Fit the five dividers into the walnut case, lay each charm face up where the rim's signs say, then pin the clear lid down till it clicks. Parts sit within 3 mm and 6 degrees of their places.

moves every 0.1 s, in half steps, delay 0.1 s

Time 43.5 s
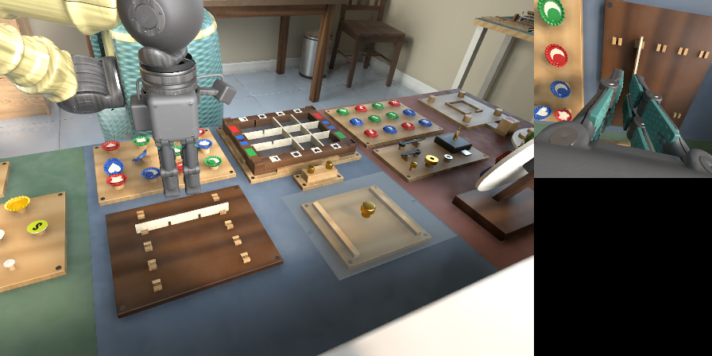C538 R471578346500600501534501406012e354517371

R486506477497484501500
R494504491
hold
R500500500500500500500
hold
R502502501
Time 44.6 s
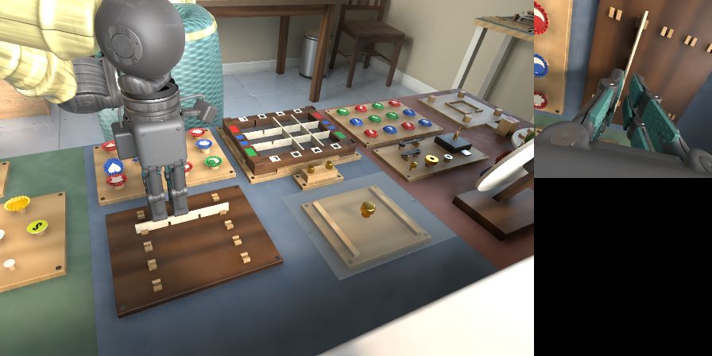C538 R469586343500600500541500409012e352521369

R500524500
hold
R502502501
R499498502500500500488
R500500500
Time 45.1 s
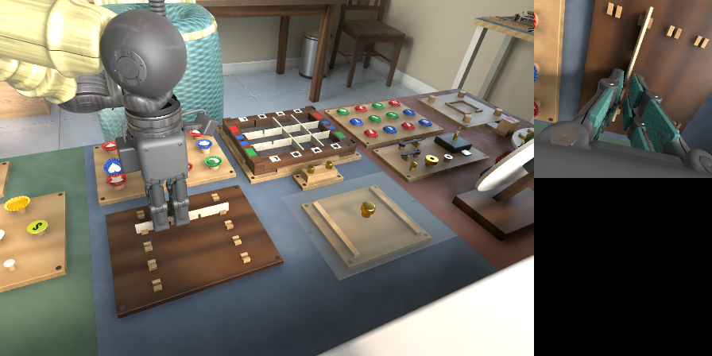C538 R469589343500600500541500409010e352522367

hold
hold
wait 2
R502484501
R502468504500502500500
R508452517499508502500
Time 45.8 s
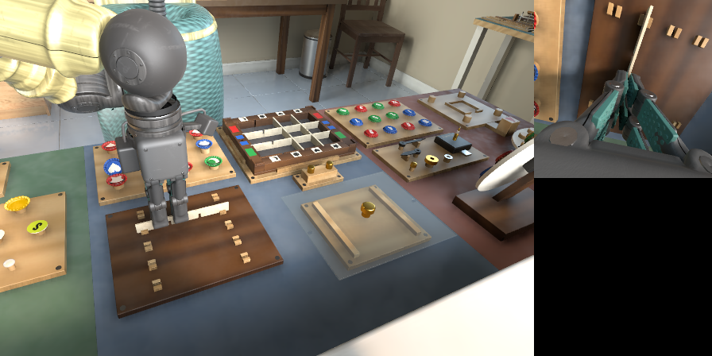C538 R469587343500600500540500409002e352521368

R518446532499516502500e513470520
R529458551500534500500e523462524
R537476568500550500500e532452532
R544490580500558500500e540446537
R547496586502560501500e545446540
